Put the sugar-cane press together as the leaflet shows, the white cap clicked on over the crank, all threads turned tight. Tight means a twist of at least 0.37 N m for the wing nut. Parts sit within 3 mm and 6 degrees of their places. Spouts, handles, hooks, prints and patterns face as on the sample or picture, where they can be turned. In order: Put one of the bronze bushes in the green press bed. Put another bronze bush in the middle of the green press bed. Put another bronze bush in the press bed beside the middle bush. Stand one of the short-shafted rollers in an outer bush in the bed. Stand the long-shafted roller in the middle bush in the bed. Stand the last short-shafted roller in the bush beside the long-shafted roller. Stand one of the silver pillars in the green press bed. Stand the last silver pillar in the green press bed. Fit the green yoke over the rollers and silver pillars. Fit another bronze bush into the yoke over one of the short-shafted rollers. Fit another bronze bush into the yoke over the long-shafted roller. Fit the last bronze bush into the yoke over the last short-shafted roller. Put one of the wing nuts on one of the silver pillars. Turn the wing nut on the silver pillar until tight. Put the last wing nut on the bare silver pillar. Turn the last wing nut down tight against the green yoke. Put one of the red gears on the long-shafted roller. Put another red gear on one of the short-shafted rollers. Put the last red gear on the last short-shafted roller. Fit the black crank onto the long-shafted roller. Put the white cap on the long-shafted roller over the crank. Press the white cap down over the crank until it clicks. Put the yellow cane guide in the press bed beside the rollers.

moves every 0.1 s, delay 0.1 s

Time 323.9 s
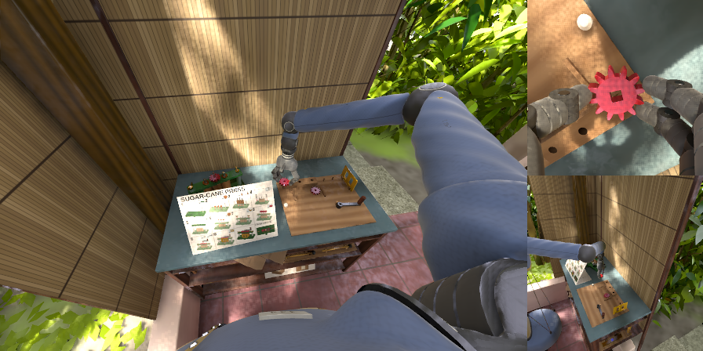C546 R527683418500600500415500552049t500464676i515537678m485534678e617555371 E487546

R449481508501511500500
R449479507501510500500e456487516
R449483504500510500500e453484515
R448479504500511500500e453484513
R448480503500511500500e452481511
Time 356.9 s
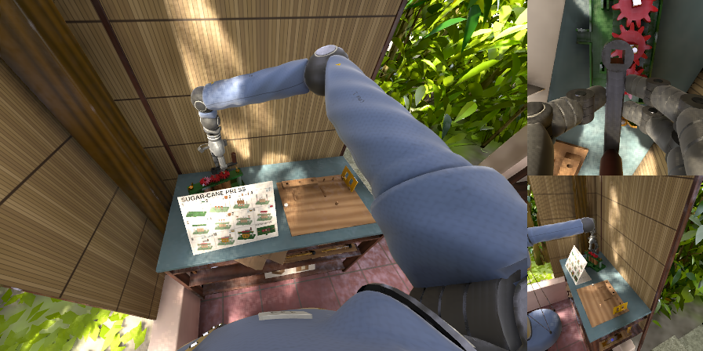C546 R445657419499600502453498588013t500481676i515517678m485517678e543537385 E487546

R494503505
R497502502
R499503500e492501499
R500504499e494504500
R499504498e494505500
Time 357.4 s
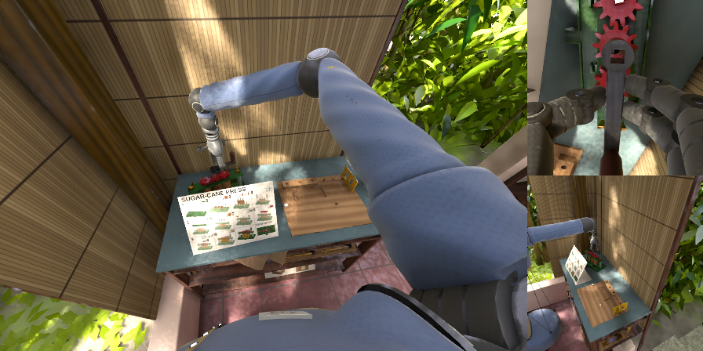C546 R442659422500600503454497589013t500481676i515517678m485517678e539537384 E487546

R499506499e494506500
R499508498e494509500
R500506499e497510501
R500506498e497509501
R499506499500499500500
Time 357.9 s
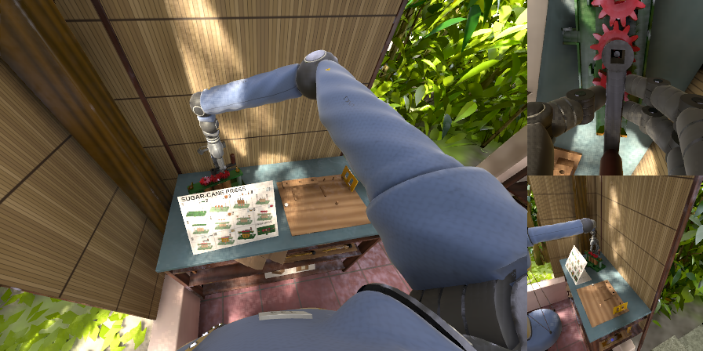C546 R443665422500600503454497589013t500481676i515517678m485517678e539541384 E487546

R499509498
R499508499
R499507499
R499505499
R500504499
